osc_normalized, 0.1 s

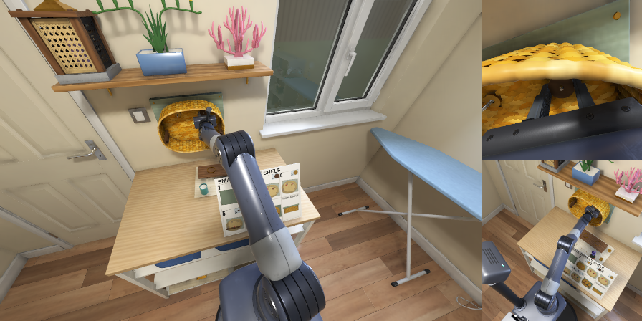R 892 127 391, 100 1 0, 1 -100 0, 38. Base. Head -14 43. Camera 23 133 810, 71 -18 -68, -25 -97 0

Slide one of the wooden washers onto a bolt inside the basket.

[0.014, 0.003, 0.003, 0.000, 0.000, 0.000, 0.99, 0.000, 0.000, 0.000, 0.000, 0.000]
